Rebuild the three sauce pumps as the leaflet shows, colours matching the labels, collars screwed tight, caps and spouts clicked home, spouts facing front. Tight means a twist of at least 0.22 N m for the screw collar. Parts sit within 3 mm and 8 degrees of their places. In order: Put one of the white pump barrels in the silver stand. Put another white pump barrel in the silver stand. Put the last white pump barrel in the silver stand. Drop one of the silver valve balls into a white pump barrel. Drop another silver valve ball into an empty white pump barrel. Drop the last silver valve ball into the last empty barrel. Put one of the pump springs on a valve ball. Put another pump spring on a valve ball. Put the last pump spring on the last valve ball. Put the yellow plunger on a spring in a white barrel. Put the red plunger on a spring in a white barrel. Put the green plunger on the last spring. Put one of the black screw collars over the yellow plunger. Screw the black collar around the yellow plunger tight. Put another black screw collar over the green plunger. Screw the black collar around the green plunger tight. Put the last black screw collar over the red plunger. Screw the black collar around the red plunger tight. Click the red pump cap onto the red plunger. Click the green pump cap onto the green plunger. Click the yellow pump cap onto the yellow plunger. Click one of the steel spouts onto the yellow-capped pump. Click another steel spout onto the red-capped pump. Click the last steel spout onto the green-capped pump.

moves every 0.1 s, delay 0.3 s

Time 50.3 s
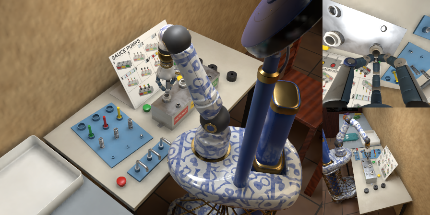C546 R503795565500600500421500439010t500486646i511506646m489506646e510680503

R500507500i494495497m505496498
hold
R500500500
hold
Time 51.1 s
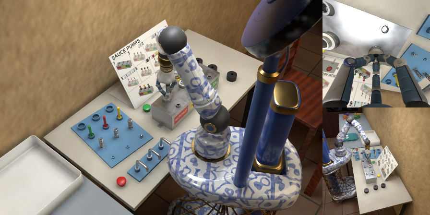C546 R503801565500600500421500439010t500486646i511506646m489506646e507682506

Rt500498500i502501500m498501500
Rt500498500i502501500m498502500
Rt500495500i505503500m494504500
R500499500t500490500i510506500m490506500
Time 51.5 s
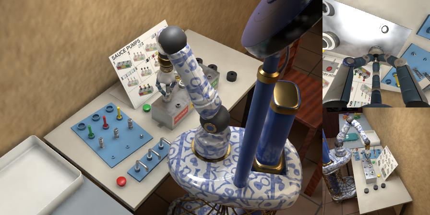C546 R503801565500600500421500439014t500484647i512507647m488506646e507682506

R500496499t500490500i510506500m490506500
R498488497
R495481493
R486487482m498501500
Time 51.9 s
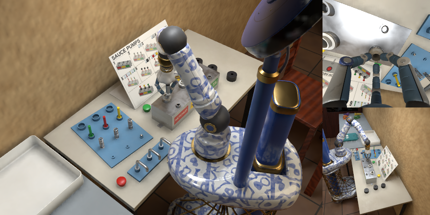C546 R503800565500600500421500439032t500475647i520512646m480512646e507682505

R476498470
R470509463
R470516462e489502482
R471521463
